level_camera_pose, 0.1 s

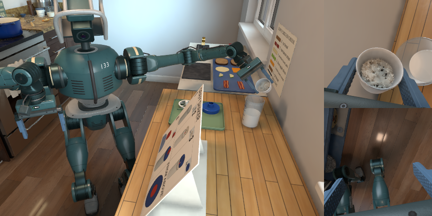R -399 488 655, 0 100 0, -93 0 -36, 110. L 456 458 954, 59 62 -51, -71 71 4, 63. Base. Camera 643, 0 52 86, 100 -1 0
R400622414500600500407500464110 L614615489559562449429571504063 B500500500

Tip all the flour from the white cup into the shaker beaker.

L613614488570558458442580515053
